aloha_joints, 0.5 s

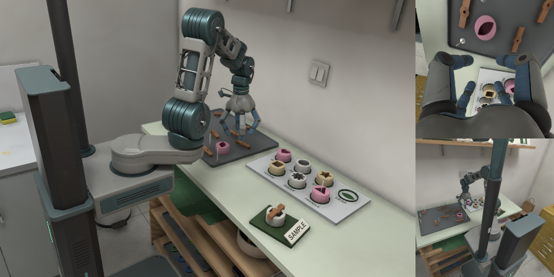R joints 32 -54 9 122 4 49 50, 504 10 133, 2 -4 -100, 85 -52 4, 71, tips 0 -45 157, 45 0 157, 0 45 158, -45 0 158. Torso joints 590. Base. Camera -273 -868 713, 51 72 -47, 82 -57 3
[0.565, -0.935, 0.158, 2.128, 0.072, 0.848, 0.865, 0.44, 0.000, -0.045, 0.157, 0.045, 0.000, 0.157, 0.000, 0.045, 0.158, -0.045, 0.000, 0.158, 0.590, 0.000, 0.000, 0.000]

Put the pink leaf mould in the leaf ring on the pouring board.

[0.385, -0.955, 0.225, 2.160, 0.070, 0.767, 1.260, 0.44, 0.000, -0.045, 0.157, 0.045, 0.000, 0.157, 0.000, 0.045, 0.158, -0.045, 0.000, 0.158, 0.590, 0.000, 0.000, 0.000]
